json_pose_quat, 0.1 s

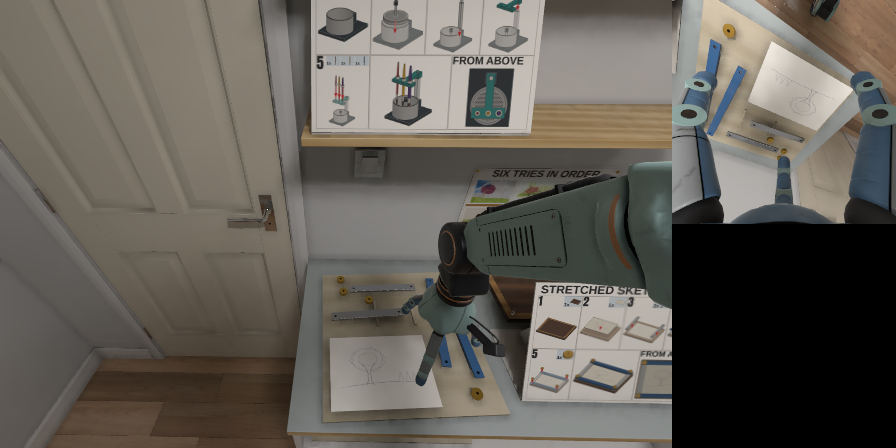R 346 21 246, 0 0 -100, 0 100 0, 142, tips 0 -82 147, 71 41 147, -71 41 147. Base. Camera 56 211 771, 78 1 -63, 1 -100 0
{"arm": {"position": [0.346, 0.021, 0.246], "rotation": [0.000, 0.000, 1.000, 0.000], "gripper": 0.142, "thumb": [0.000, -0.082, 0.147], "index": [0.071, 0.041, 0.147], "middle": [-0.071, 0.041, 0.147]}, "base": [0.000, 0.000, 0.000]}

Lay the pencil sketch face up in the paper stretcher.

{"arm": {"position": [0.342, 0.025, 0.243], "rotation": [-0.009, -0.004, 1.000, -0.004], "gripper": 0.136, "thumb": [0.000, -0.073, 0.147], "index": [0.063, 0.036, 0.147], "middle": [-0.063, 0.036, 0.147]}}
